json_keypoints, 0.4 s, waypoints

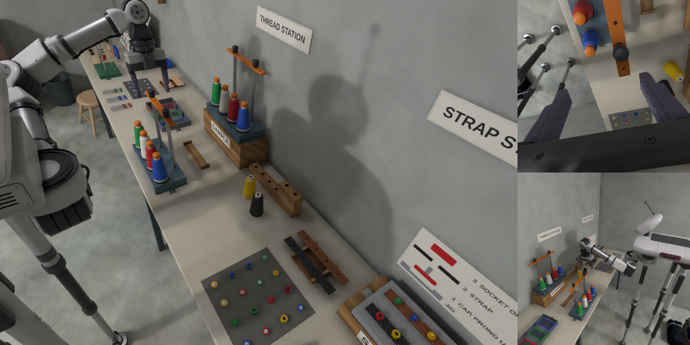R 556 323 381, 0 -17 -99, 100 -1 0, 80. Base. Camera 345 -571 830, 45 60 -67, 84 -54 8
{"arm": {"points": [556.1, 343.3, 499.2, 505.9, 323.3, 380.9, 606.1, 322.8, 380.9]}, "base": [0.0, 0.0, 0.000]}

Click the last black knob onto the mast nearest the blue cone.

{"done": true}
